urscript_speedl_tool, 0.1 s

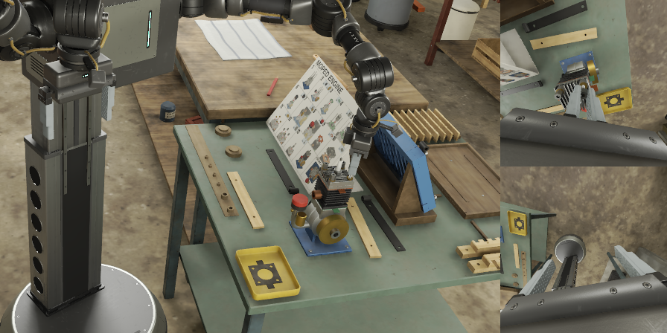R -209 696 1076, 0 100 0, -71 0 -70, 110. L 430 1022 1523, 0 100 1, -21 0 -98, 12. Base. Camera 2086, 9 57 82, 99 -15 0

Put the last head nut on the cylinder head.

speedl(in_tool([0.000, 0.000, 0.000, 0.00, 0.00, 0.00]), a=5) # right
rq_move(0) # right
speedl(in_tool([-0.008, 0.004, 0.022, 0.00, 0.00, 0.00]), a=5) # left
rq_move(255) # left
set_base([0.000, 0.000, 0.00])
